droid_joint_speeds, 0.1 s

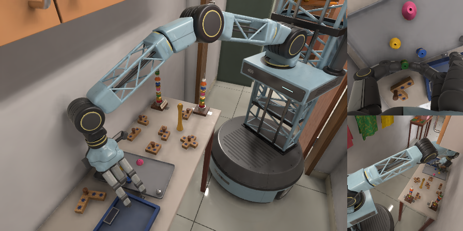R joints 5 68 16 48 -8 68 -99, 954 62 707, -7 12 -99, -25 96 14, 16, tips 0 -21 157, 30 114 166, 0 18 160, -30 113 166. Torso joints 348. Base. Camera 1022 551 1357, -42 -65 -63, -84 55 -1

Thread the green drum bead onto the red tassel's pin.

[0.00, 0.00, 0.00, 0.00, 0.00, 0.00, 0.00, 1.00, 0.000, 0.000, 0.000, 0.000, -0.029, 0.010, 0.000, 0.000, 0.000, 0.000, -0.026, 0.020, 0.000, 0.000, 0.000, 0.00]
